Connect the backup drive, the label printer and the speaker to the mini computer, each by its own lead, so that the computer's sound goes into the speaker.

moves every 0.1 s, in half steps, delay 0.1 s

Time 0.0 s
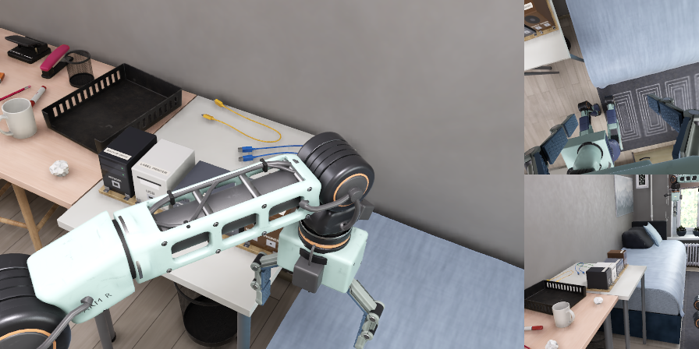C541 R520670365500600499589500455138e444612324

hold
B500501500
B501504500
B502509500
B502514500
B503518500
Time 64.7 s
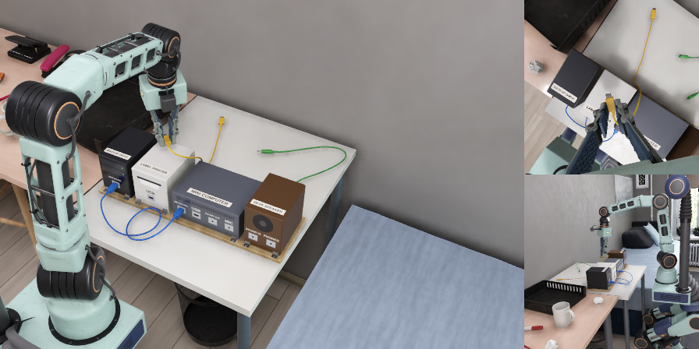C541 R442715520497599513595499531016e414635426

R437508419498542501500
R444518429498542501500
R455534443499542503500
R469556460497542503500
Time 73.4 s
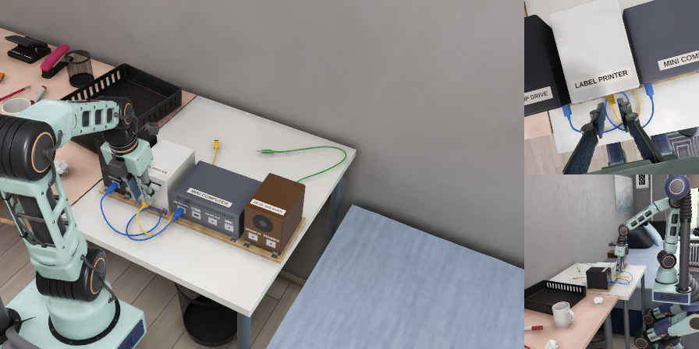C541 R431740502509598516591498459028e410636411

R496420495498492501500
R505422509498492501500
R513426523498490501500
R525446540499490503500
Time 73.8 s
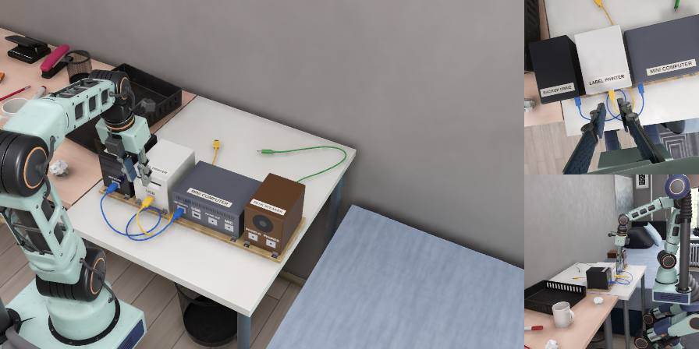C541 R432723503508599515594498465028e409637408

R532462557499490503500
R542478575498490501500
R550490585500490500500
R553500588500490500500
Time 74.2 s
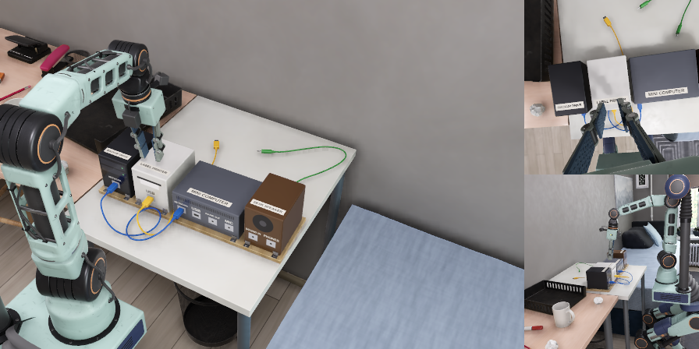C541 R439717516505599514596499471028e412635419

R554502592502488499500
R551506591502490499500
R550512587502490499500
R547524584500490500500
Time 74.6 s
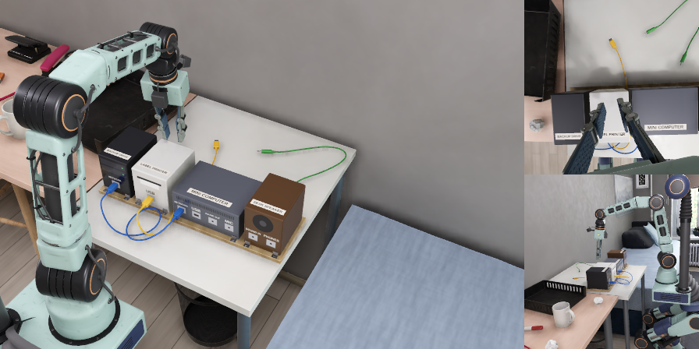C541 R449718536503599514598500479028e416636441

R548534579500490500500
R544548574502490499500
R542558573502490499500
R539566572502490499500
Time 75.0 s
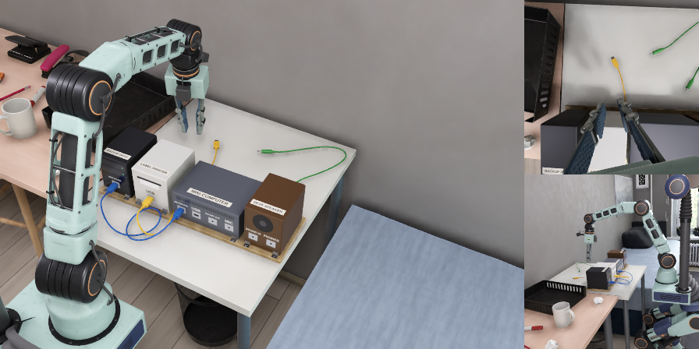C541 R460728555501599513599500488028e423645466

R538568568502490499500
R537568564502490499500
R532564557502492499500
R525552547502494499500
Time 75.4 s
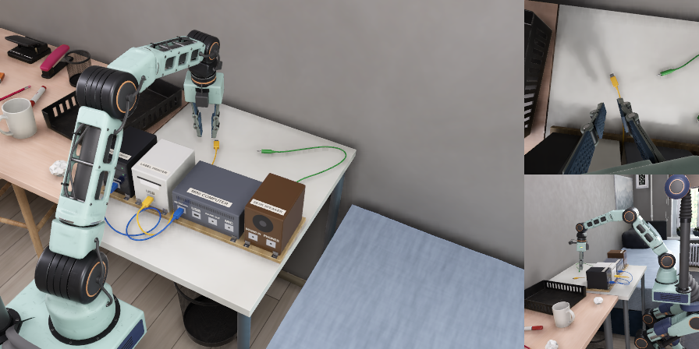C541 R468743569500599513600500495028e431656481

R520542536502496499500
R512530526
R505518515502498499500
R502508508
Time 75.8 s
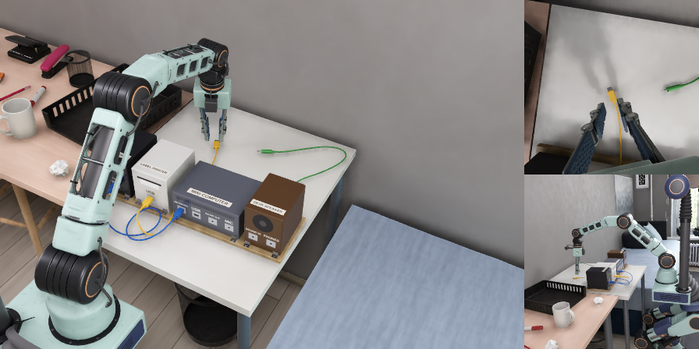C541 R470750574500599513600501497028e434661486

hold
hold
hold
hold
R499508498501496497500
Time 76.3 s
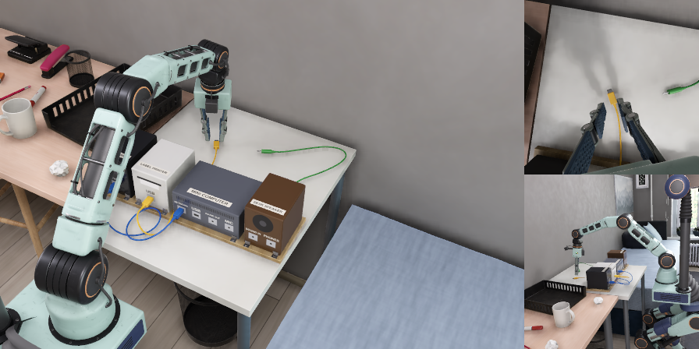C541 R470750575500599514600500498028e434662487

R501518497503492495500
R501524497504492492500
R501524497505492494500
R502520499505494494500
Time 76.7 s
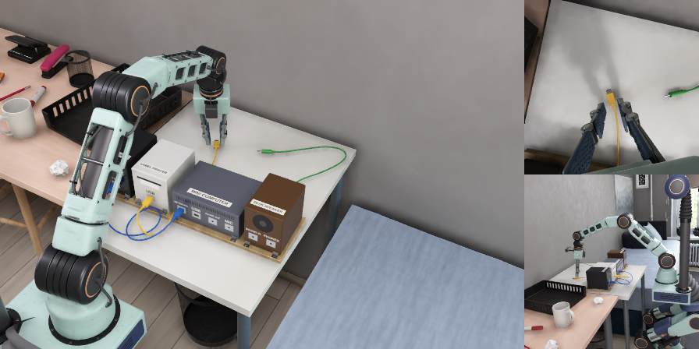C541 R471755574503599517600496504028e433660486

R503514501
R501508502
hold
hold
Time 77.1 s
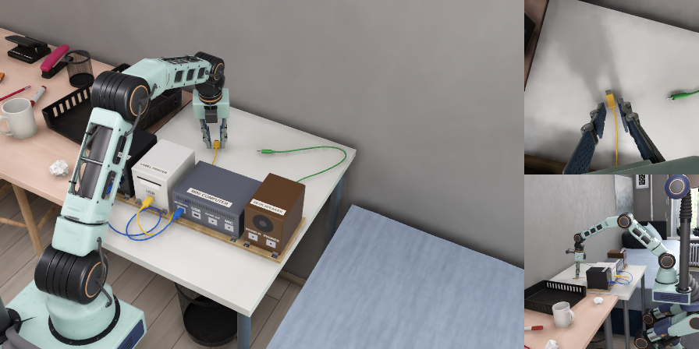C541 R471757575504598518600495504028e433660486

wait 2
R498502501
R499504503501498502500
R499508504
R502508506503498501500
R502508506502498499500
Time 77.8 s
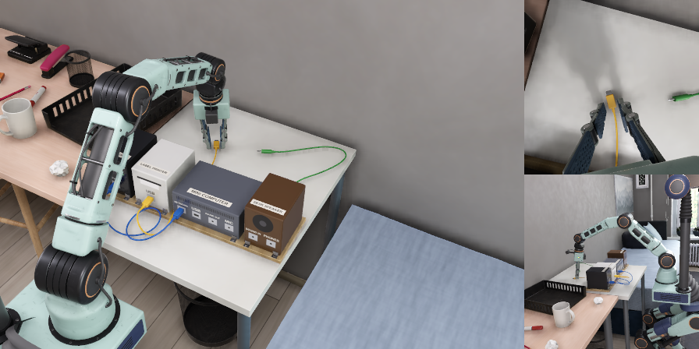C541 R471758575503598518600496505028e434661487

R501508504
R502508506
R500500500
hold
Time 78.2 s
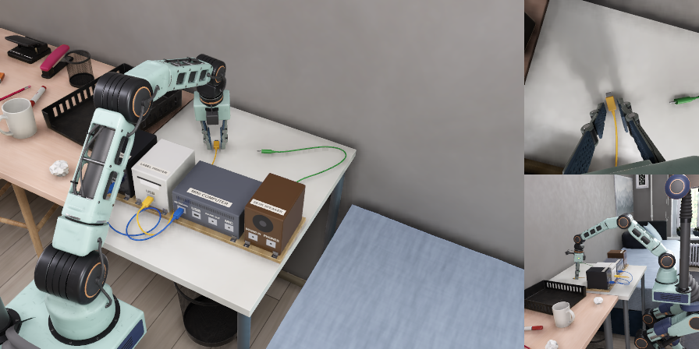C541 R471759576503598519600495506028e434662487

hold
hold
hold
hold
R501508502493500504488
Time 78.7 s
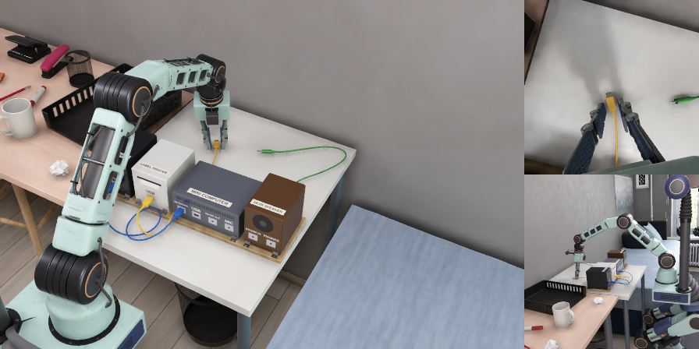C541 R471759576503598519600495506028e434661487

R503514501486500509500
R505516503490500507500
R506516500
hold
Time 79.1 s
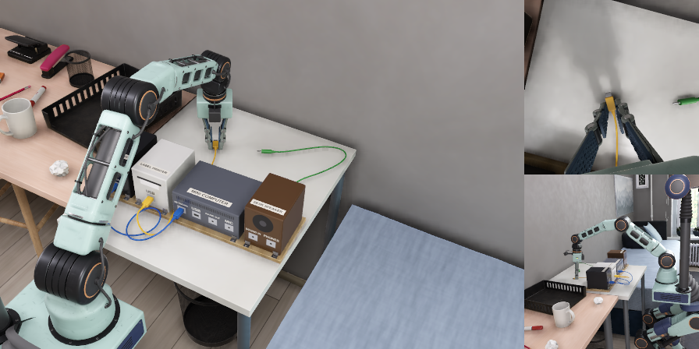C541 R471759576499599513600500507017e436666490

hold
R504502501500502500492
R504488499500502500492
R503468495500500500492
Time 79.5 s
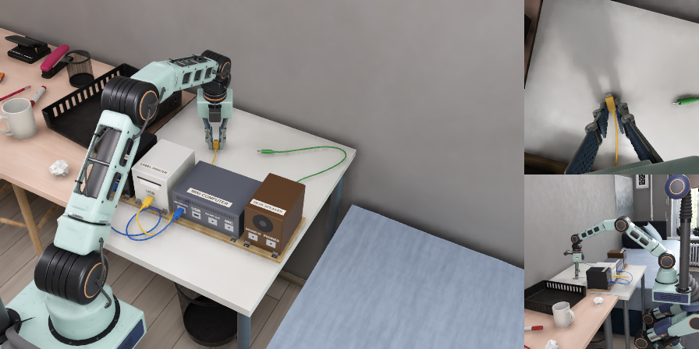C541 R472758576499599512600500506016e436666490

R496452489500500500500
R495444476500504500500
R490442461500506500500
R485438446500508500500
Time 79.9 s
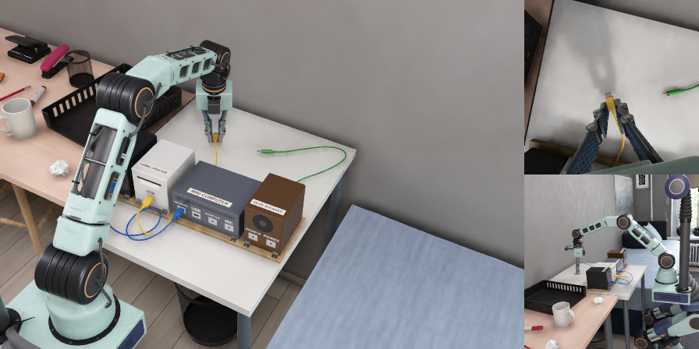C541 R471747571499599513600500503016e434659484

R483438432498510501500
R481440420498510501500
R480442414498512501500
R479442412498512501500
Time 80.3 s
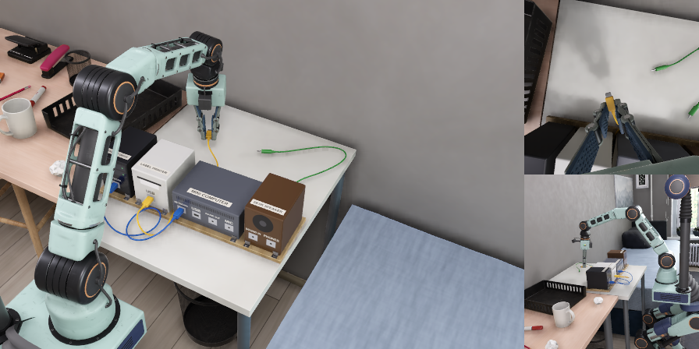C541 R467734555501599513600500495016e428646468

R480442414498512501500
R480444414498512501500
R479446412496512501500
R479454412496512501500
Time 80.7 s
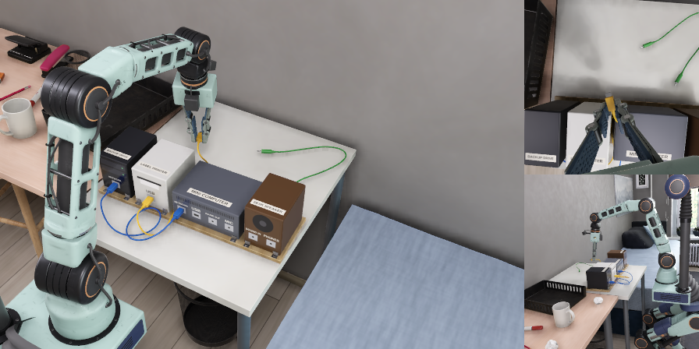C541 R463721536502599513599500486016e421638449

R478464410498512501500
R478474404498512501500
R482484401498512501500
R486496400498512501500
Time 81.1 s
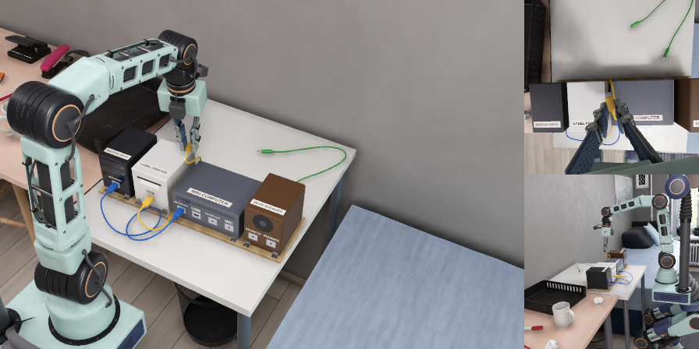C541 R459716516503599513597500478016e414635430

R486506402499512503500
R490522413498512501500e482506428
R493538423496512501500
R493558437496512501500
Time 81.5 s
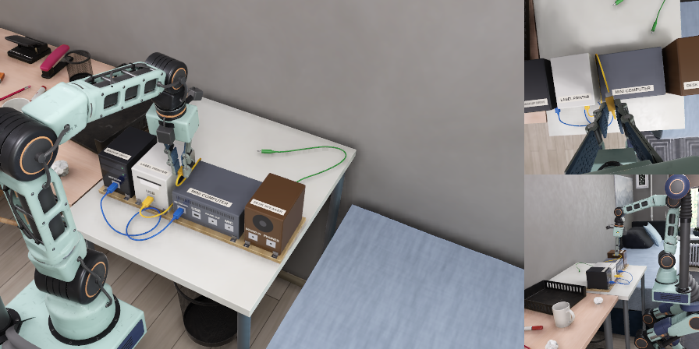C541 R457720496504599513595500469016e409636413

R497572449498512501500
R499582463500512500500
R500582473500510500500
R501570483498508501500
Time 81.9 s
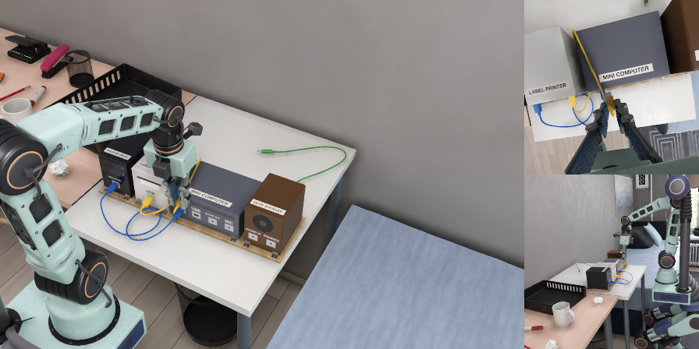C541 R457737488505599512592501461016e408636410

R503556489
R503540495498502501500
R503528497
R501516497
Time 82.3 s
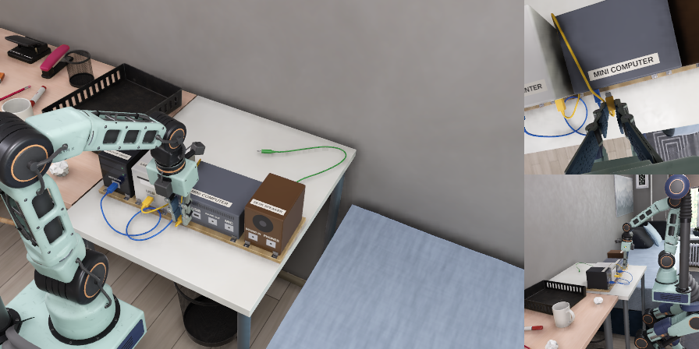C541 R458745487505599513591501458016e409636413

R499510496496500499500
R499508496
hold
R501508496496500501500
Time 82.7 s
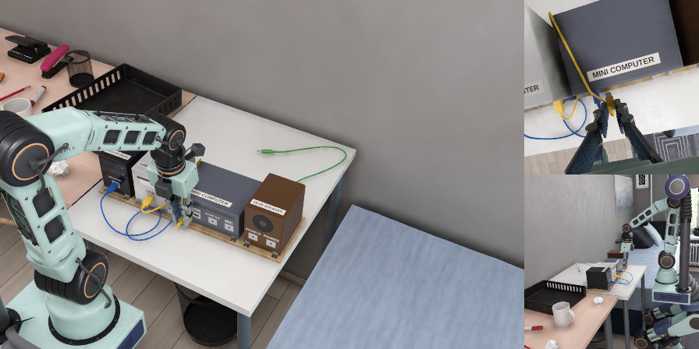C541 R458745487505599513591500458016e409636413

hold
R499506496
hold
R499504496
R497490499
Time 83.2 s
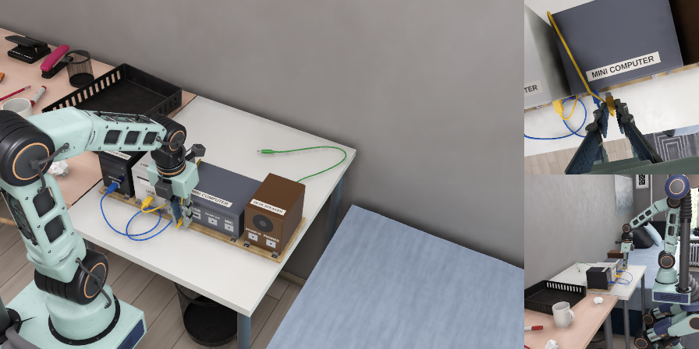C541 R458745487505599513591501458016e409636414

R496474501
R495458506
R494446508
R495436516502500499500
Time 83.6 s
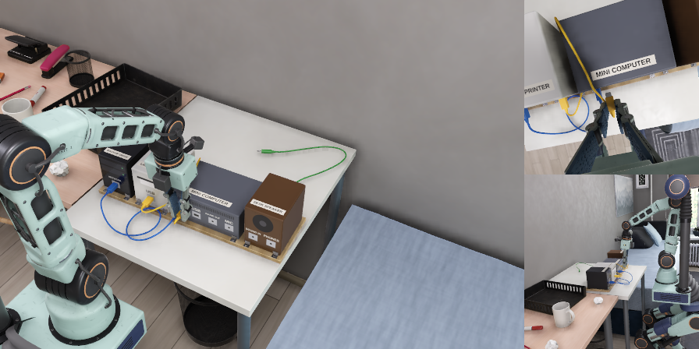C541 R456737487505599511591500458016e408636410

R496430526504500499500
R497430539506500498500
R501430550507500496500
R504434561509500495500
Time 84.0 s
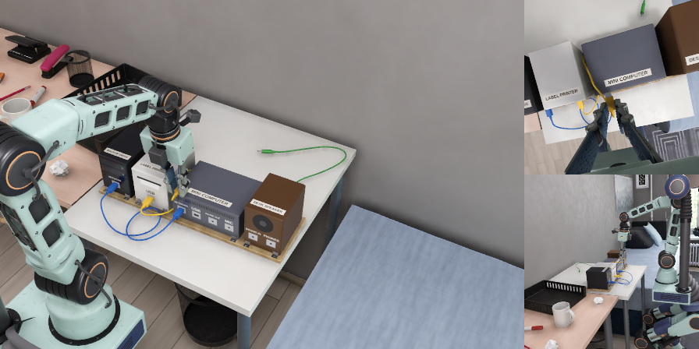C541 R456722495507599515591500458016e407637410

R507436571511498495500
R509436577513500494500
R509434581515500493500
R507436577515500493500
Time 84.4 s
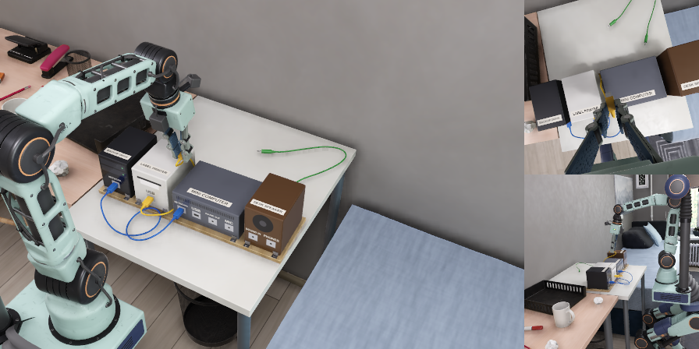C541 R457708511511597523591500458016e409635416

R509438570513500494500
R509440562511500495500
R509440556509500495500
R510442547507500496500
